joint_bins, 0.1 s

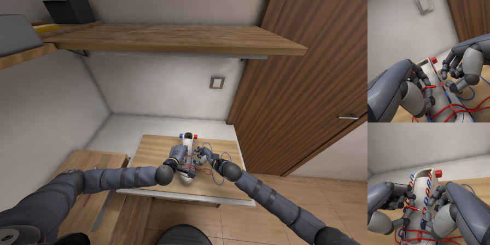R joints 17 36 -52 108 18 -30 87, 479 -17 961, 6 81 -59, 100 -9 -2, 5, tips 17 33 106, 18 62 108, 6 43 74, -10 40 66, -21 39 59. L joints 39 35 -84 115 -20 -63 96, 484 20 966, 38 -29 -88, -91 6 -41, 0, tips 17 -36 106, 19 -53 108, 7 -45 66, -10 -41 59, -22 -40 54. Torso joints 846. Base. Camera 132 7 1560, 71 6 -70, 8 -100 0

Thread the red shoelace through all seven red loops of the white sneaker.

127 127 128 126 127 129 128 13 128 128 128 128 128 128 128 128 128 128 128 128 128 128 128 128 128 128 127 128 128 128 0 128 128 128 128 128 128 128 128 128 128 128 128 128 128 128 128 128 128 128
